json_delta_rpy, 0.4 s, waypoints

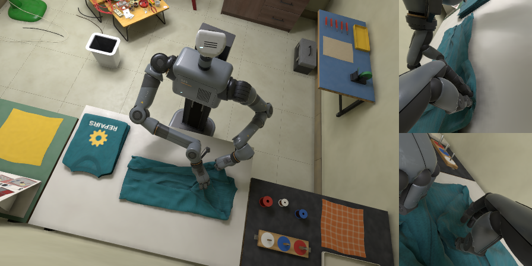R 502 221 60, 12 13 -98, 69 70 18, 31, tips 17 23 123, 26 71 125, 6 71 125, -15 70 121. L 373 277 56, 1 1 -100, -64 77 0, 0, tips 15 -39 124, 24 -50 125, 6 -49 125, -13 -47 121. Base. Camera 781 128 1324, -40 -2 -92, -35 93 13

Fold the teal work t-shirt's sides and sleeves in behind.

{"right": {"position": {"x": 9.3, "y": -46.3, "z": 35.6}, "rotation": {"roll": -1.1, "pitch": 1.2, "yaw": -1.4}, "thumb": {"thumb_x": -0.3, "thumb_y": -0.7, "thumb_z": -0.1}, "index": {"index_x": 0.2, "index_y": 0.3, "index_z": -0.1}, "middle": {"middle_x": 0.0, "middle_y": 0.1, "middle_z": -0.2}, "ring": {"ring_x": 0.4, "ring_y": 0.2, "ring_z": 0.0}}, "left": {"position": {"x": 0.0, "y": -0.2, "z": -0.1}, "thumb": {"thumb_x": 8.7, "thumb_y": -42.0, "thumb_z": -24.2}, "index": {"index_x": -1.9, "index_y": 26.2, "index_z": -13.8}, "middle": {"middle_x": 0.0, "middle_y": 13.4, "middle_z": -7.5}, "ring": {"ring_x": 0.4, "ring_y": 0.0, "ring_z": 0.0}}}
